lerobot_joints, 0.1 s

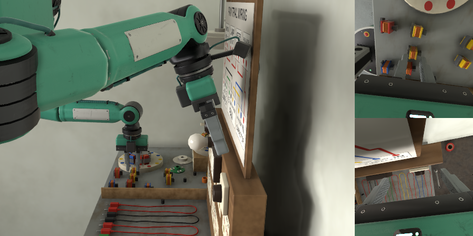R joints 70 54 -73 118 -118 86 -118, 573 -248 409, 35 0 -94, 0 -100 0, 110. L joints -20 18 2 111 18 -90 95, 328 352 66, -1 0 -100, 100 1 -1, 25. Torso joints 896. Base. Camera 502 -928 653, -1 96 -30, 100 1 1
{"right_j1.pos": 69.6, "right_j2.pos": 54.1, "right_j3.pos": -73.3, "right_j4.pos": 118.1, "right_j5.pos": -118.4, "right_j6.pos": 85.7, "right_j7.pos": -118.4, "right_grip.pos": 100, "left_j1.pos": -20.2, "left_j2.pos": 18.3, "left_j3.pos": 1.9, "left_j4.pos": 110.8, "left_j5.pos": 17.8, "left_j6.pos": -90.3, "left_j7.pos": 95.1, "left_grip.pos": 23, "t1.pos": 895.8, "forward.pos": 0.0, "left.pos": 0.0, "turn_left.pos": 0.0}

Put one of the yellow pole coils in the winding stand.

{"right_j1.pos": 69.6, "right_j2.pos": 54.1, "right_j3.pos": -73.3, "right_j4.pos": 118.2, "right_j5.pos": -118.4, "right_j6.pos": 85.7, "right_j7.pos": -118.4, "right_grip.pos": 100, "left_j1.pos": -20.2, "left_j2.pos": 17.5, "left_j3.pos": 1.7, "left_j4.pos": 110.4, "left_j5.pos": 16.7, "left_j6.pos": -90.0, "left_j7.pos": 96.4, "left_grip.pos": 23, "t1.pos": 895.8, "forward.pos": 0.0, "left.pos": 0.0, "turn_left.pos": 0.0}
